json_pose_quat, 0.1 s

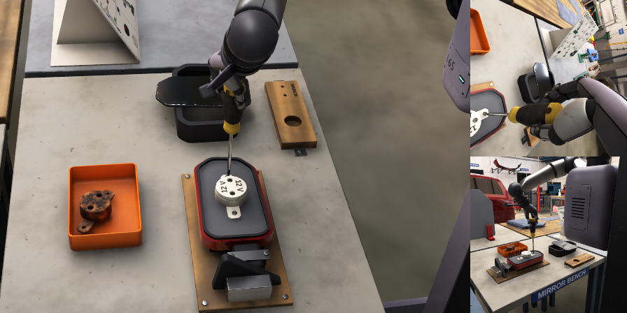R 457 -74 230, -24 -5 -97, 33 -94 -4, 25, tips 10 17 104, 20 54 104, 4 55 103, -8 36 47. Base. Camera 665 871 969, -17 -73 -67, -98 18 6
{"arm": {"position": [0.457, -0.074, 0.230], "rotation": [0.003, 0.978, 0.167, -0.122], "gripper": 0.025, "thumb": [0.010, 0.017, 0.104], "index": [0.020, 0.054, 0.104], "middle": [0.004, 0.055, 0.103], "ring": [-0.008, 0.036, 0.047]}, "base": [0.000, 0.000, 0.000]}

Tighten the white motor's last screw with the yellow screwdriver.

{"arm": {"position": [0.453, -0.073, 0.223], "rotation": [-0.041, 0.978, -0.164, -0.121], "gripper": 0.010, "thumb": [0.015, 0.047, 0.094], "index": [0.018, 0.042, 0.100], "middle": [0.005, 0.044, 0.100]}}
